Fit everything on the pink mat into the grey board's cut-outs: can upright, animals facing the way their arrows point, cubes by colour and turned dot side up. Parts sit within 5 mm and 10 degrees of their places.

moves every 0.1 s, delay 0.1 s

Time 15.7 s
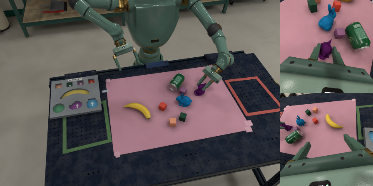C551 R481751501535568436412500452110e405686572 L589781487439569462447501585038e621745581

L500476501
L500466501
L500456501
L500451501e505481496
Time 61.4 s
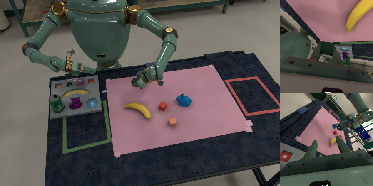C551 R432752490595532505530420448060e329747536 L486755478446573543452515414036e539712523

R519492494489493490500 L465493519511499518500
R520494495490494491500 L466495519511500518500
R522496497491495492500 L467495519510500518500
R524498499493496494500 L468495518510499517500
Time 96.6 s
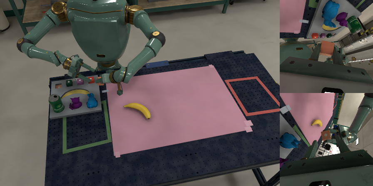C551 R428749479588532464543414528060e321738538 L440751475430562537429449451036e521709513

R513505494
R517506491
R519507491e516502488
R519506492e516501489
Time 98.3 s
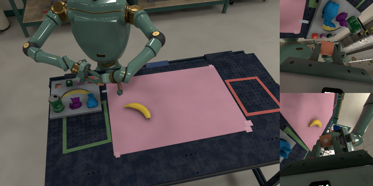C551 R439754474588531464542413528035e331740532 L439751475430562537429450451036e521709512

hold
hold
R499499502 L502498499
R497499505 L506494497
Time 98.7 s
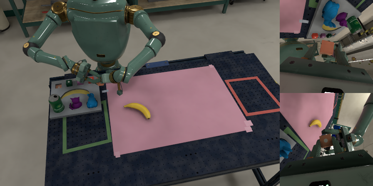C551 R439754474588531464542414528035e331740532 L440751475430562537429450451059e521709513

R493499509 L512489494
R490500513502501500500 L519484490499500500500
R486500514504502501500 L522483489497502501500
R483501513507503501500 L521487491495505502500
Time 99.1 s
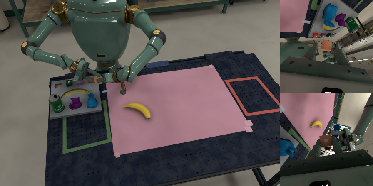C551 R435754478587533464543413524035e326740535 L447745471430562536429448452059e522707513

R480501511509504501500 L519495494492509503500
R479502508512505502500 L516501495489512504500
R479502506513506502500 L514505496487513505500
R479503505514506502500 L513506498486514505500
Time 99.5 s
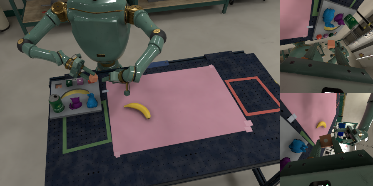C551 R426755482584540463545411507035e319738539 L454745468433564537426438472059e522707513

R479504506514506502500 L514506498486514505500
R479504506514506502500 L514506498486514505500
R479504506514506502500 L514507497486513505500
R479505506514506502500 L514507497486513505500
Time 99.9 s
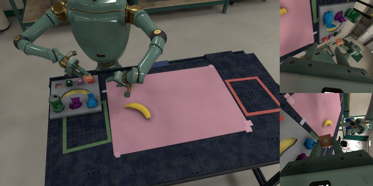C551 R417756484580549465547413484035e314735543 L460748467435567537428430501059e523708514

R479505506513506502500 L514508498486514505500
R479506506513506502500 L513508499486514505500
R479506506514506502500 L513508498486514505500
R479507506514506502500 L513508497486514505500
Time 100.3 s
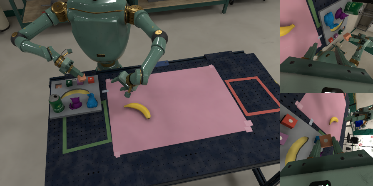C551 R408759487575558468546419463035e310732547 L465751466438569536437428529059e525709514

R478507506514506502500 L514509496487513505500
R479507506514506503500 L514509496487513506500
R479507506514506503500 L514509496486514505500
R479508507514506502500 L514509496486514505500
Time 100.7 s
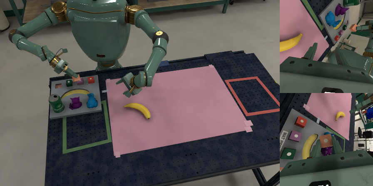C551 R399762489571566474544430444035e307730551 L471755464439572534451432554059e526711515

R478509507513507502500 L513510497486514505500
R479509507514506502500 L513510497486513505500
R479509507514506502500 L513510496486513505500
R479510507514506502500 L514510496486514505500
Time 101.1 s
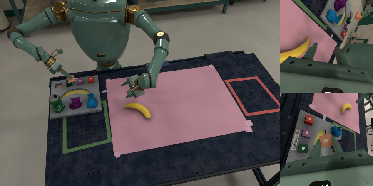C551 R390766492567572482540444427035e304729554 L477760463440574531468443575059e527712515

R479510507514506502500 L514511497486514505500
R479510507514506502500 L513511497486513505500
R479510507513506502500 L513511497486513505500
R479511506513506502500 L513511496486514505500
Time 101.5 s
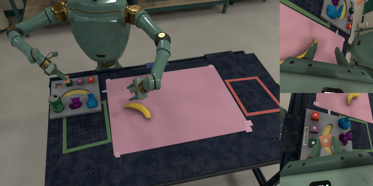C551 R381770495564576490533461414035e302728557 L482764461441576527489458590059e529715517

R479511507514506502500 L513512496487514505500
R479512507514507503500 L513512497487513505500
R479512507514506503500 L513512497486513506500
R479512507514506502500 L514512497486514506500
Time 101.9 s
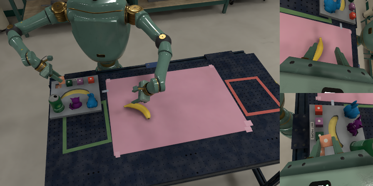C551 R372775498561579500525480405035e301727559 L488770459440576524510477597059e531718517

R481512506513506502500 L513512496486513505500
R483511506511505502500 L512512497487512504500
R486509505509504502500 L510510498489511504500
R491505504506503501500 L508507498492508503500
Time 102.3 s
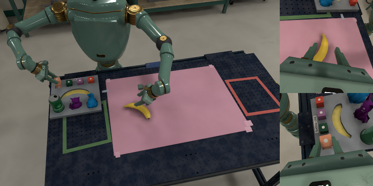C551 R365780500560579509518497402035e301728560 L493775458439576521528497596059e531721518

R495503502504502501500 L504505499496504502500
L502502500498502500500
R499500501500500500500
L500499500500500500500
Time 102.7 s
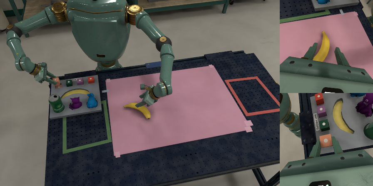C551 R363781501560580510516501401035e301728560 L494776457439577520533501594059e531721518

hold
hold
L500499501
hold
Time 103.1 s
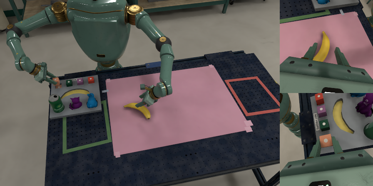C551 R363781501560579510517500401035e301728560 L494776457439576520532501595059e531721518

hold
R501501500 L498503501
R501504500 L496507501
R502507500 L494514503500499500500
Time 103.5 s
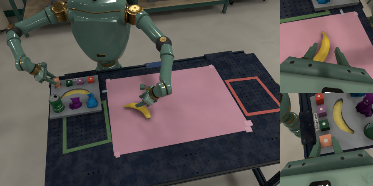C551 R363782501560579510517500401035e301728560 L493777458439576520533501595059e531722518

R502510501 L493519504
R502511501 L493521504
R501511500 L493519503
R500510500 L495513501
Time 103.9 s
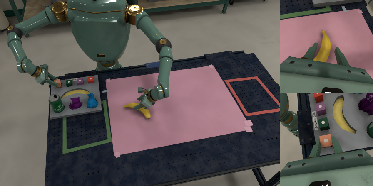C551 R364786501560580510517500401035e302730559 L490786459439576520532501595059e531726518

R500508500 L497507501500500500463
R500505501 L499502501
R500504501
hold
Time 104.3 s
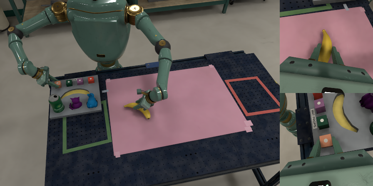C551 R364789501560580510517500401035e302731559 L490788459439576520532501595035e530727518

hold
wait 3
R500499500500500500518
hold
hold
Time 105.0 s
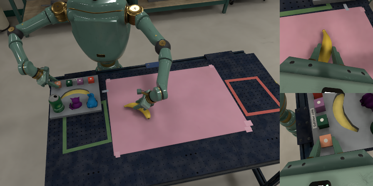C551 R364789501560580510517500401053e302731559 L490788459439576520532501595035e530727518

hold
R499497501 L500497500
R497491500 L500492500
R494481500 L498484502500499500500
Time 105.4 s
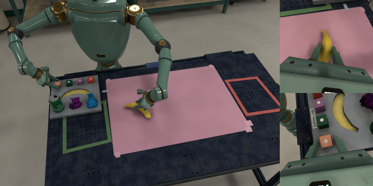C551 R364789501560580510517500401053e302731559 L490787459439576520532501595035e530727518

R492471499 L494477503500498500500
R492461499500500500537 L485473506500497500500e513483507
R494454500e496479501 L474473509500494500500
R496449500 L464476513500491500500
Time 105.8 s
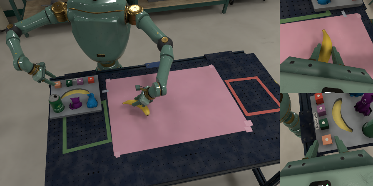C551 R361775500560579510516500401082e300724561 L485778460438577517528501596035e536721521

R498447500 L457478516500490501500
R500454501 L453480517500489501500
R501466501 L451482517500488501500
R501480501 L450484517500488501500
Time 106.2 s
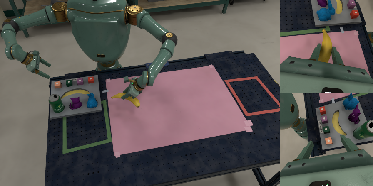C551 R360755500560579510516500401090e300718560 L467769467436577508513501599035e540718524

R500492500 L450487517500488500500e495492496
L450489518500488500500e491491493
L450492518500488501500e488491491
L449496518500488501500
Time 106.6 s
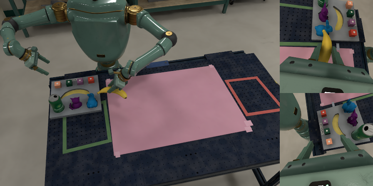C551 R360752500560579510516500401090e300717560 L446764474436576497496500600035e536715521

L450501517499488500500
L450505517499488500500
L451509518500488500500
R500499501 L451513518500488500500
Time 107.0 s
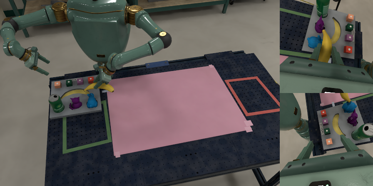C551 R360752500560579510516500401090e300717560 L425765481437576486479500598035e525712514

L452516517500488500500
L454517516499489500500
L457517515499490500500
L464514512499491501500
